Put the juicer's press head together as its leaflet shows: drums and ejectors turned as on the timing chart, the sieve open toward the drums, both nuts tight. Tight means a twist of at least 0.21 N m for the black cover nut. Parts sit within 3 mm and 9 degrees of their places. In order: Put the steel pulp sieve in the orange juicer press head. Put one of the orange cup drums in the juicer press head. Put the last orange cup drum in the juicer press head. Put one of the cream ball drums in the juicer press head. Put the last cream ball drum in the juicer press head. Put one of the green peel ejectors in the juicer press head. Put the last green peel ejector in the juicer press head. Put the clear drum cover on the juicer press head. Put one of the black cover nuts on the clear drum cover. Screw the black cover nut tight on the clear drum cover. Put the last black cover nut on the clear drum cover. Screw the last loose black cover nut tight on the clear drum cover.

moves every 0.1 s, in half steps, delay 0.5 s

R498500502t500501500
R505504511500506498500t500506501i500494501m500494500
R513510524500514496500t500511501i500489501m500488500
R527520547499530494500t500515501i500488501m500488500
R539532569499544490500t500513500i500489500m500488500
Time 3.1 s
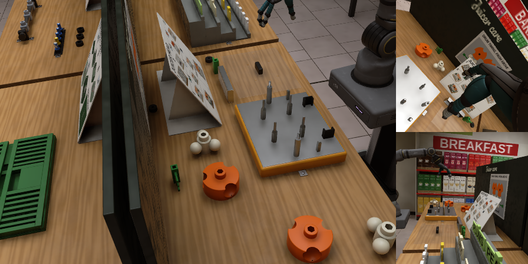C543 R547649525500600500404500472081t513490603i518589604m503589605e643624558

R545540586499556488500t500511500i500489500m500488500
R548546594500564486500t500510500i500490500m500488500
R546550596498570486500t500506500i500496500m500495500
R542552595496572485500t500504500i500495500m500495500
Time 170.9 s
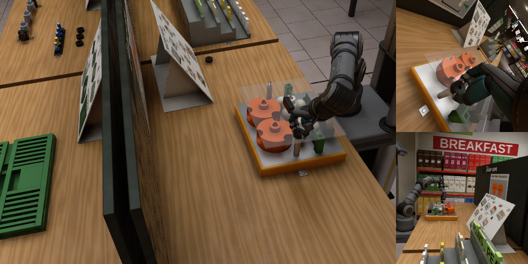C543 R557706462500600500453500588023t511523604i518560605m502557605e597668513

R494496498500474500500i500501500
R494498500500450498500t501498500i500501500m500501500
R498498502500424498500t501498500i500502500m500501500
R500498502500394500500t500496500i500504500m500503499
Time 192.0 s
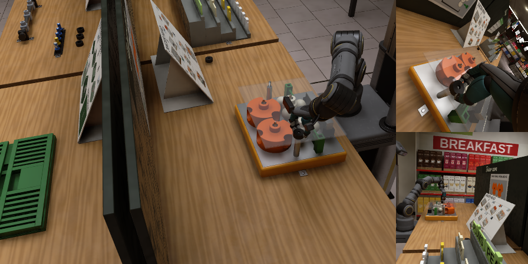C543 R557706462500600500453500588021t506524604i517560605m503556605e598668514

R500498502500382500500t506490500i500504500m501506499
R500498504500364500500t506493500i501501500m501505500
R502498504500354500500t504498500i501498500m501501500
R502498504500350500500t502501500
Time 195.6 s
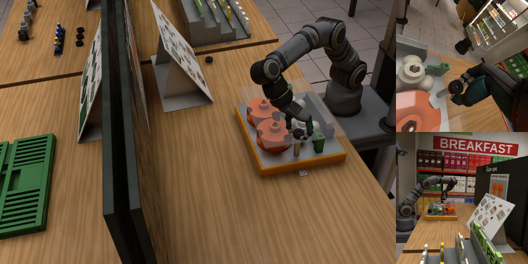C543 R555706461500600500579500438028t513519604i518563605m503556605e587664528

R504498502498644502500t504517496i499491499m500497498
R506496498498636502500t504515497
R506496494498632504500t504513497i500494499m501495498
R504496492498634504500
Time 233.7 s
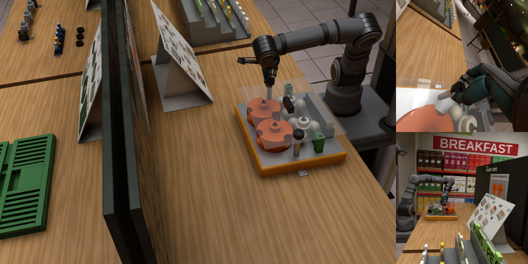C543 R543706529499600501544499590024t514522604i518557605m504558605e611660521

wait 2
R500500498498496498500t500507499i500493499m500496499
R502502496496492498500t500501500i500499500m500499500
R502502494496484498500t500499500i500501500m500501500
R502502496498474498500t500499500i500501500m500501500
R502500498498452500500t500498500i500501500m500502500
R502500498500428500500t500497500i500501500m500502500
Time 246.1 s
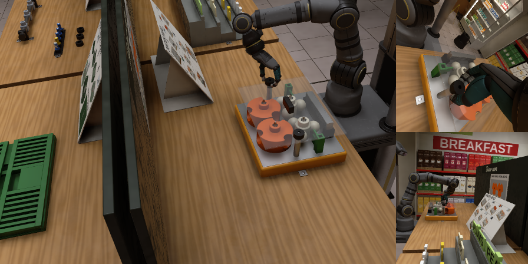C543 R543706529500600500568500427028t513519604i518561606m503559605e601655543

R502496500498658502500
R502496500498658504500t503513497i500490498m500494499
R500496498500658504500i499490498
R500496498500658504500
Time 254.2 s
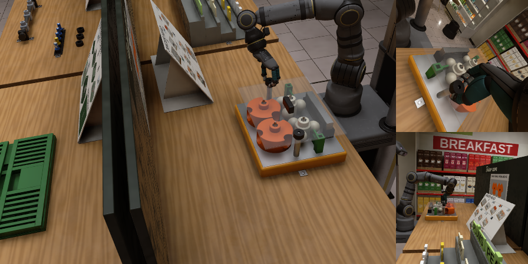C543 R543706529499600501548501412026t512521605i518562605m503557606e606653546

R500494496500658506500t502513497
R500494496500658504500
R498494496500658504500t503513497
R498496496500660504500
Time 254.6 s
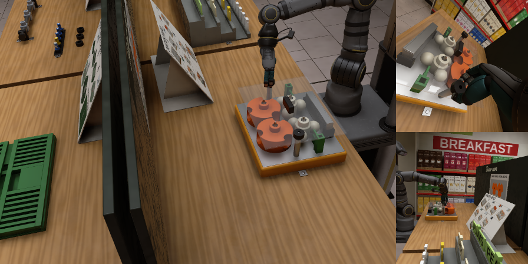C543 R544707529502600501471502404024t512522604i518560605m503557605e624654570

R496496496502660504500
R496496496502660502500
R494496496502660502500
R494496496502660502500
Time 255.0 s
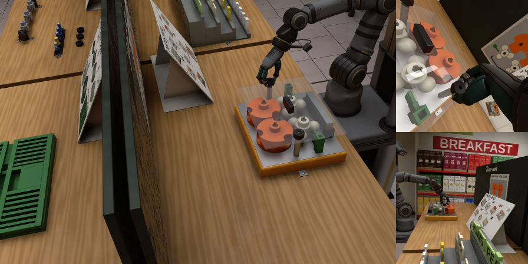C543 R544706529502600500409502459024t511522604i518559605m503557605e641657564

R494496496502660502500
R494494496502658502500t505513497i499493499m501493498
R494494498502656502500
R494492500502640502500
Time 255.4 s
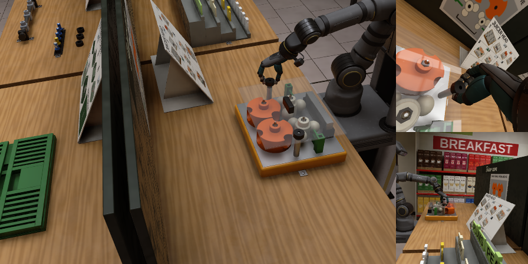C543 R544706529502600499409502541024t511522604i518559605m503557605e642657546

R494494502502618500500
R494496502502578498500t504510497i500490498m501490497
R494496502502544498500
hold
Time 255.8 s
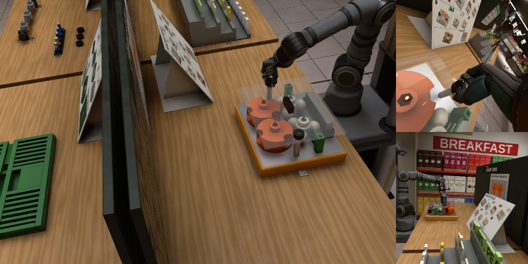C543 R544707528501600499471501596024t511523604i518560605m503558606e622652542

hold
hold
hold
R498500500
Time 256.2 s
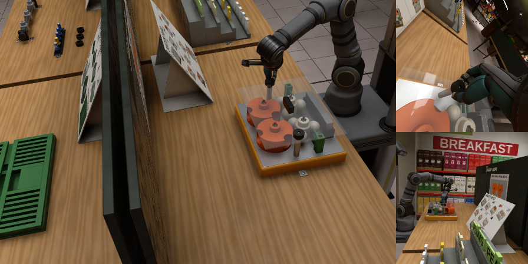C543 R544706528499600499536501593024t513524604i518561606m503559606e598655552

hold
hold
hold
R496496502500496500500t502509497i499492498m500493497
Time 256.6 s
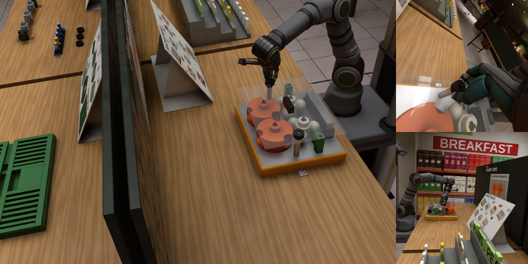C543 R544706528500600500544500590024t513523604i518561606m503558606e595656553

R494494502500492500500t501504499i500497499m500497499
R494494502500484500500t500499500i500501500m500501500e514496490
R494494502500474500500t500499500
R496496502500450500500t500498500i500501500m501501500
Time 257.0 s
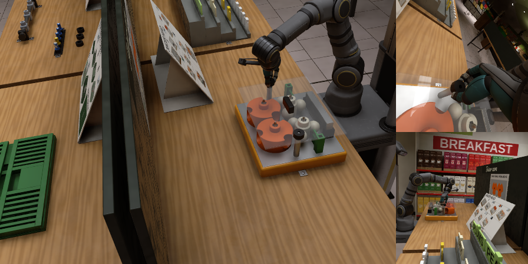C543 R544707528500600500544500590023t514523604i518561606m503558606e595656553

R498498500500426498500t500498500i500502500m501502500
R500498500500398500500t500495500i500504500m500504499
R500500500500376498500t500493500i500505500m500506499
R502500502502364500500i500502500m500505499
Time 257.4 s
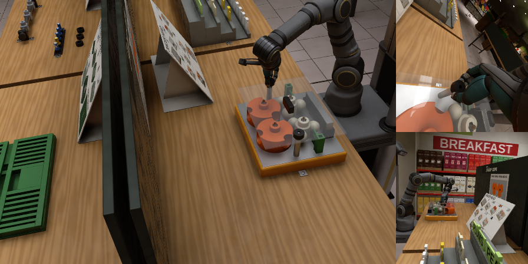C543 R544706528499600500541500591025t513523604i518562605m503559606e596655552

R500498504502358500500i500499500m500502499
R500496506500356502500m500499500
R500494506500356502500t499499500
R500494506500356504500
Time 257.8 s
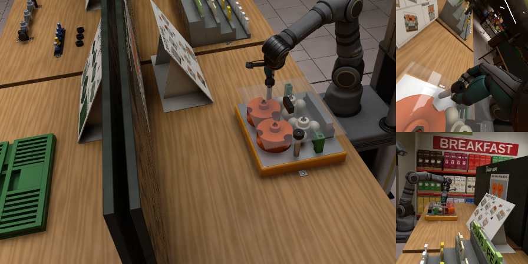C543 R543706528500600499509501600031t513520604i518564606m503563606e606653549

R500496504500356504500
R498498504500354502500
R498500504500354502500
R496500504500356502500
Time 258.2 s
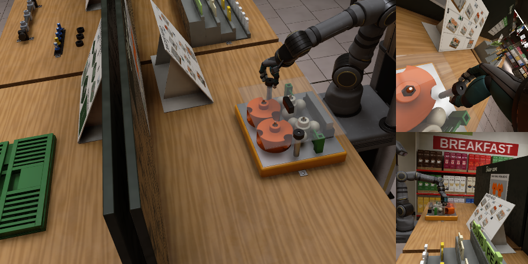C543 R544707528501600500439501579039t513514604i518566606m503566605e633654541

R496500506500356502500
R494500504500356502500
R494502504498356502500
R494502504498356502500
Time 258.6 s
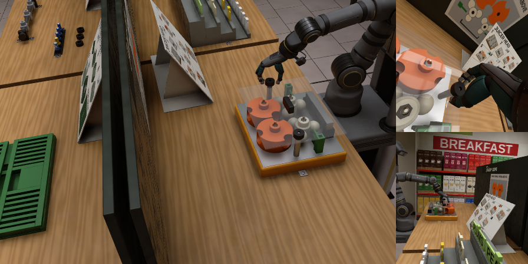C543 R544706528501600500401501514039t512514604i518565606m503565606e644658551

R494502502498354502500
R494500502498354502500
R494500502498354502500
R496498500498356502500
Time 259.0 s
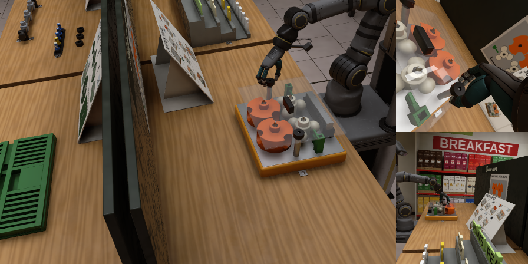C543 R544706528501600500419501441039t512514604i518565606m503565606e638657567

R496496498498358502500e386512338
R496496496498372502500
R498500498498394498500
R498502500498428496500
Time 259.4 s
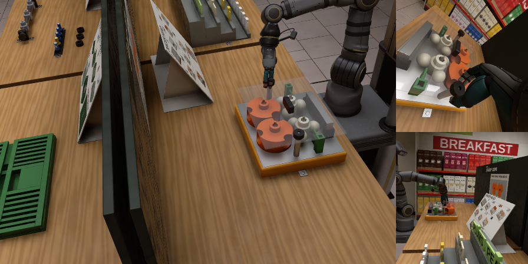C543 R544706529501600500484500401039t512514604i518565606m503565606e621654567

R498502502
hold
hold
hold
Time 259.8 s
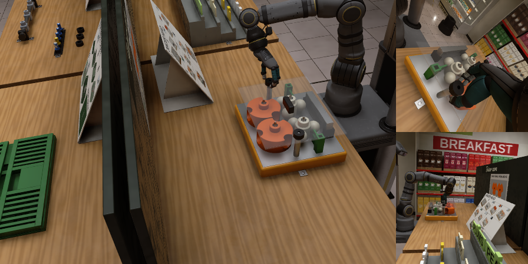C543 R543705529499600500556501417039t512514604i518565606m503565606e604654545

hold
R500500502500502500500t500502500i500497500m500497500
R500500502500508500500t500505500i500494500m500494500
R500500502500520500500
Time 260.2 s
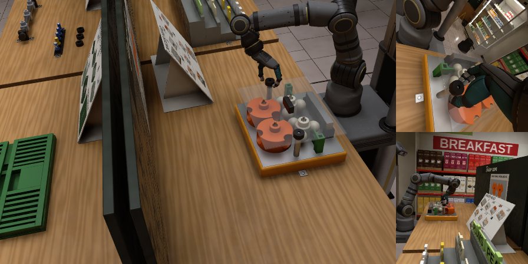C543 R543706528500600499578499438039t512514604i518565606m503565606e598656538

R500500502500534500500t500504500i500494500m500494500
R500500502500556500500t500504500i500499500m500494500
R500498502500580500500t500504500m500494499
R500498502500608500500t500504500m500499499
R500500502500632500500t500501500i500496499m500498499
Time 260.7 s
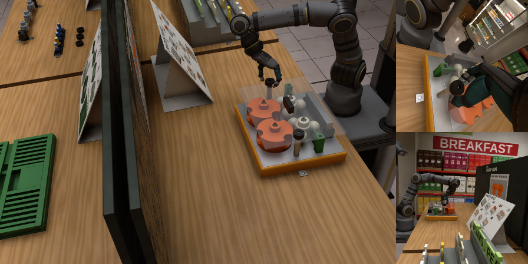C543 R543706529500600499578499438035t513516604i518563606m503563606e598656539

R502500502500648500500t501506499i500493499m501496499
R502498500498654500500t502511498i499490498m501494499
R500496500498658502500t503513497i499490498
R502496500498658504500
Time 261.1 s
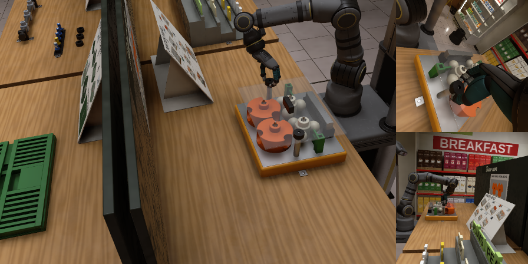C543 R543706529500600500560500420026t512520604i518561606m503557606e602654543

R502496498498660504500m500495498
R502496498500658504500
R500496496500658504500t504513496
R500498496500658502500
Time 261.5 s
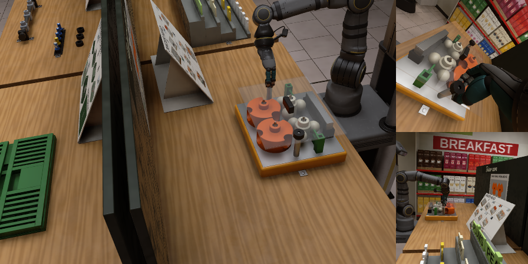C543 R543706529501600501491501400024t511521604i518559606m503556605e619653565

R498498494500660502500
R498498494502660502500
R496498494502660502500
R496498494502660502500
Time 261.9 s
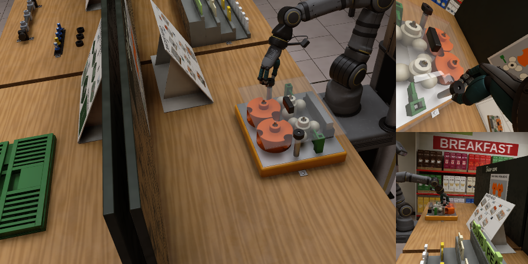C543 R544706529502600500419501441023t511521605i518559606m503556605e638657567

R494498494502660502500
R494498494502660502500t506512497
R494496494502658502500
R492494496502656502500e287496583
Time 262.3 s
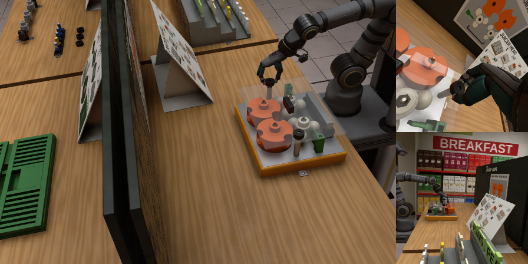C543 R544706529502600499402502521023t511522604i518559606m503556605e644657550

R492494498502640502500e309516583
R490496500502616500500i499488497m501493498e353528556
R492498500504578498500
R494498500502544498500
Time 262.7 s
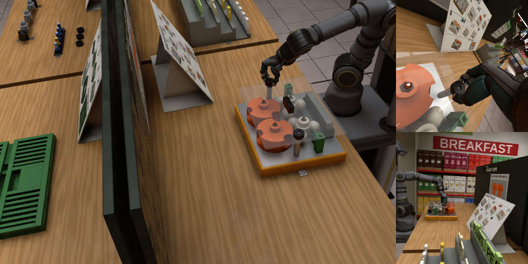C543 R544706528501600499451502587023t511522604i518559606m503556605e629654540

hold
hold
Rt503510498m501491497
hold
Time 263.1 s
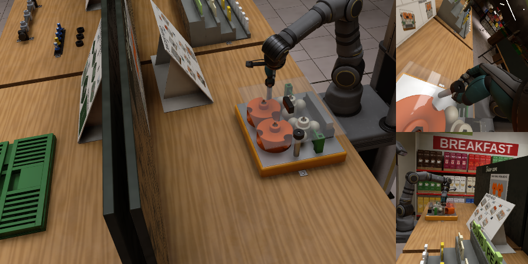C543 R544706528499600498526502597024t513523604i518560606m503558606e601654551

R498500500
hold
hold
hold
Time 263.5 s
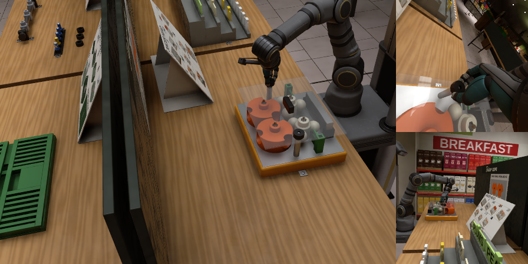C543 R544706528500600500543501590024t513523604i517560606m503558606e596656552

R496498500500496500500t501509498i500490498m500493498
R494498500500492500500t500504499i500496499m500497499
R494498500500484500500t500499500i500501500m500501500
R494498500500474500500
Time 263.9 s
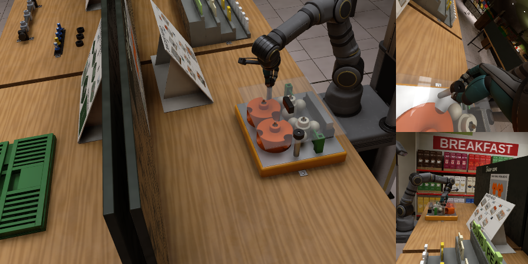C543 R544706528500600500544501590024t514523604i517560606m503557606e596656552

R496498500500450500500t500498500i500501500m501501500
R498498500500424500500t500497500i500502500m501501500
R498498500500396500500t500495500i500504499m501504499
R500500502502376498500t500493500i500505499m501506498
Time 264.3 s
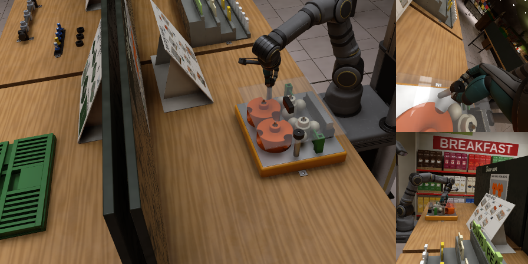C543 R544706528499600500542501591025t513522604i518561606m502558606e596655552

R500500502502364500500i500502499m501505498
R502498504502358500500i500499500m500502499
R500494506502356502500
R500494506500356504500m500499500
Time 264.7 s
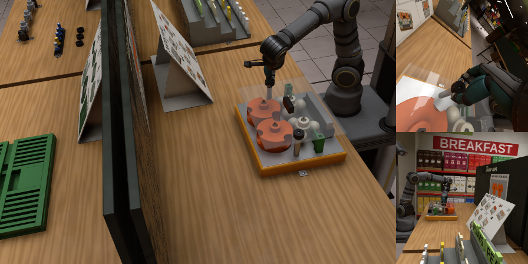C543 R543706528499600499516501599030t513520604i518564606m503562607e602654550

R500494504500356504500
R500496504500356502500
R498498504500354502500
R498500504500354502500
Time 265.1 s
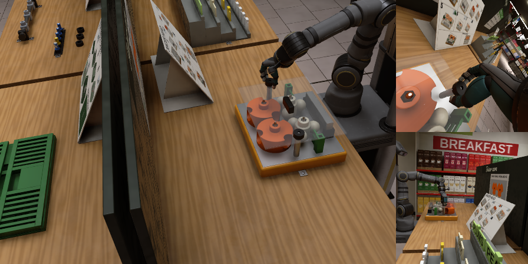C543 R544707528501600499447501585039t513514604i518566605m504567605e627653540

R496500506500356502500
R496500506500356502500
R494502504500356502500
R494502504498356502500
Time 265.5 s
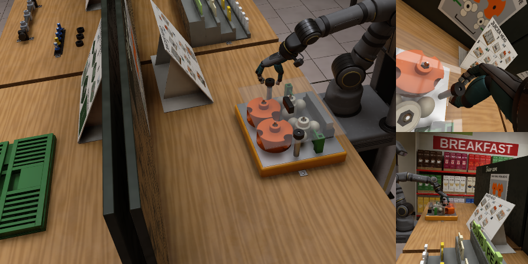C543 R544706528501600500403501524039t513514604i518565605m504566605e643657547

R494502504498356502500
R494500504498354502500
R494500502498354502500
R494500500498354502500
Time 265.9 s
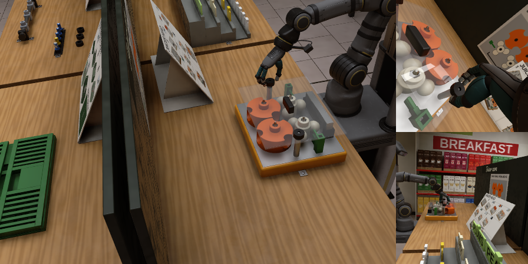C543 R544706528501600500414501449039t513514604i518565605m504566605e641657563

R496498500498356502500
R496496498498358502500
R496496498498372502500
R496500498498394498500
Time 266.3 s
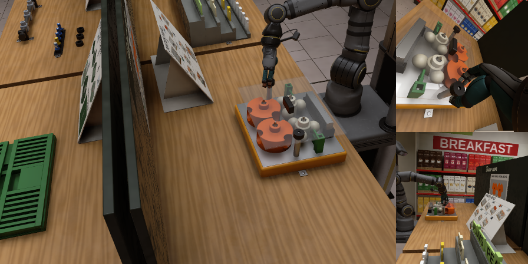C543 R544706529501600500474501403039t513514604i518565605m504566605e626655569

R498502500498428498500
hold
hold
hold
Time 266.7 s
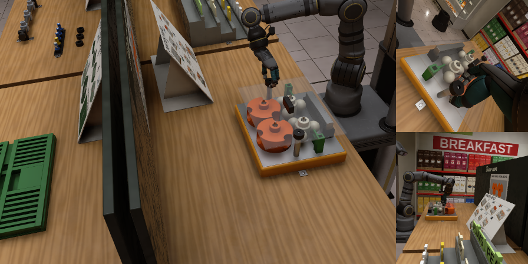C543 R543706529499600501549501413039t513514604i518565605m504566605e607653549

hold
hold
R500500502500504500500t499502500i500498500m500498500
R500500502500508500500t499504500i500495500m500496500
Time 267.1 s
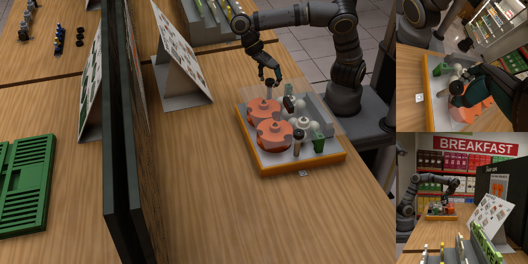C543 R543706528500600499578500438039t513514604i518565605m504566605e598656538

R500500502500518500500
R498500502500532500500t500504500i500495500m500496500
R498500502500556500500t500503500i500501500m500496501
R500500502500580500500t500503500i500501500m500496501
R500498502500610500500t500503500m500496500
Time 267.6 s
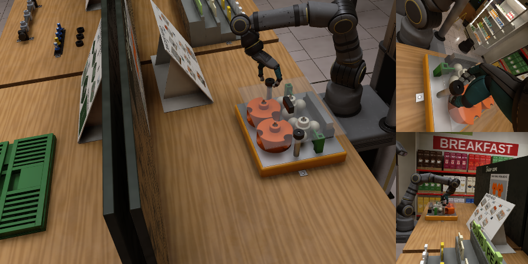C543 R543706528500600499578500438037t513515604i518564605m504565605e598656538

R502500502500632498500t500503500m500495500
R502500502498648498500t500504500m500495500
R502498500496654500500t501501500i500498500m500499500
R500496500498658502500t501506498i500495499m500497498
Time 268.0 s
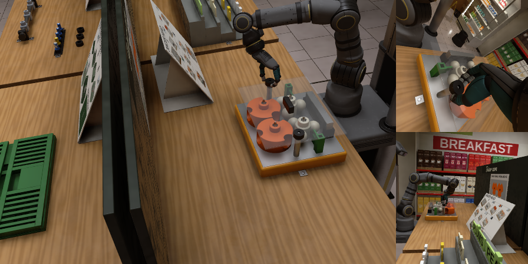C543 R543706529499600500565500424029t513519604i518562605m504560605e600655540

R502494498498658504500t502511497i500492498m500495497
R502494496500658504500t503513497i499492498
R500492496500658504500t503513497
R500494496500658504500
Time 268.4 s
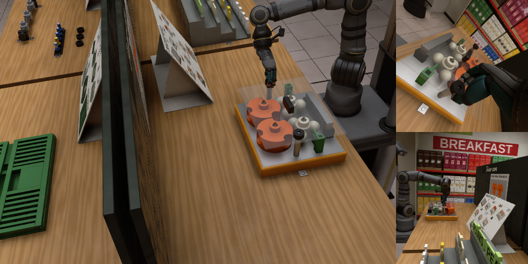C543 R543707529501600501501501400026t512521604i518562605m504557606e614652560

R498494494500658504500t504513497i500493499
R498496494500658504500m500495499
R496496494502658502500
R494496494502660502500
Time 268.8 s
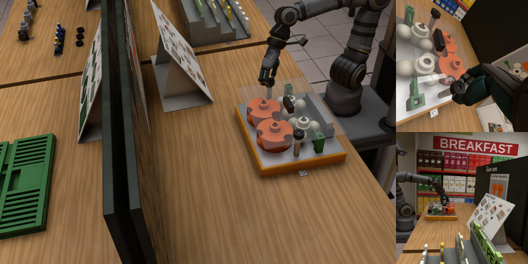C543 R544707529502600500426502433024t511522604i518560605m503556605e633656570

R494496494502660502500
R494496494502660502500
R492496496502660502500t506513497
R492494496502658502500
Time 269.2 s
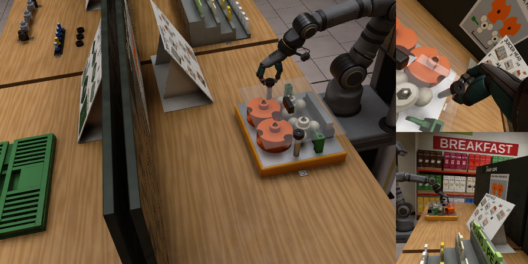C543 R544706529502600499401502510024t510522604i518560605m503557605e644658555

R492494498502656502500e291498573
R492494500502640500500e313516573
R492494502502618498500t506510497i499491498m501492497e353526552
R494496502502578498500
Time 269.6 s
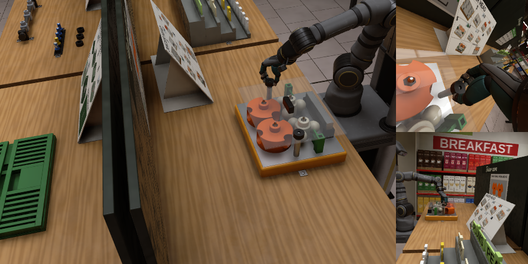C543 R544707528501600499442502582024t510522604i518560605m503557606e635655541

R494496502502544498500
hold
hold
R496496500
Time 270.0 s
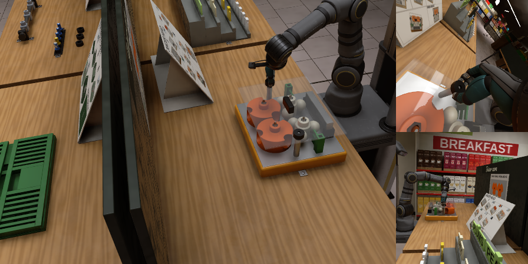C543 R544706528499600498518502598024t512524604i518561605m502559606e607653548

hold
hold
R498500500500500500500t502509498
hold
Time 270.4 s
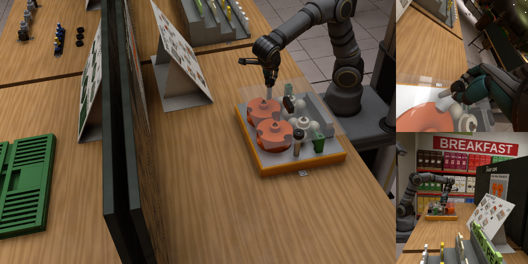C543 R543706528499600500543501590024t513524604i517561605m503559606e596655552

hold
hold
R496496502500496498500t501508498i500492498m501493497
R494496502500492498500t500503499i500497499m500497499
